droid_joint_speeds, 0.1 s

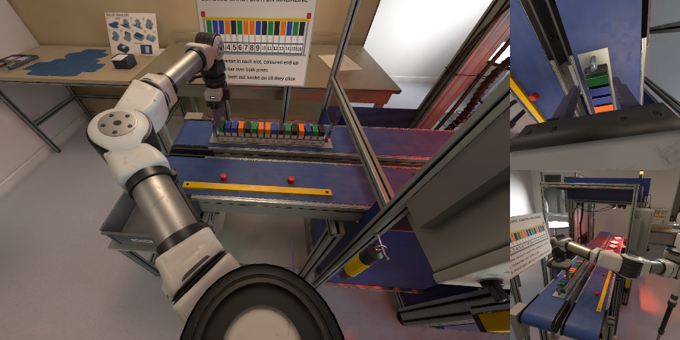R joints -51 105 90 66 76 96 -107, 839 180 996, -1 0 -100, 100 1 -1, 62. Torso joints 605. Base. Camera 248 7 1394, 66 5 -75, 8 -100 0

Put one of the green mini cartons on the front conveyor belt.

[0.00, 0.00, 0.00, 0.00, 0.00, 0.00, 0.00, 0.43, 0.000, 0.000, 0.000, 0.00]
